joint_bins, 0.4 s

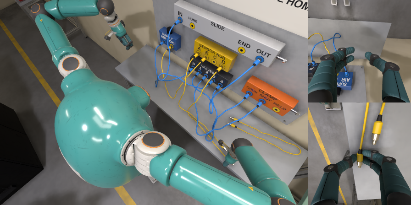R joints 72 96 -102 120 73 -46 46, 305 -431 777, 2 -3 -100, 100 -1 3, 11, tips 0 -14 145, 12 15 146, -12 14 146. L joints 100 105 -75 132 106 -83 -40, 341 328 1058, 13 0 -99, 0 100 0, 25, tips 0 22 145, 12 -20 146, -12 -21 146. Torso joints 473. Base. Camera 11 -368 1675, 26 44 -86, 72 -68 -13

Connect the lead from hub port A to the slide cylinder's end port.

128 128 128 128 128 128 128 38 128 120 130 128 135 129 128 136 130 128 128 128 128 128 128 128 50 128 128 128 128 128 128 128 128 128 128 128 128 128
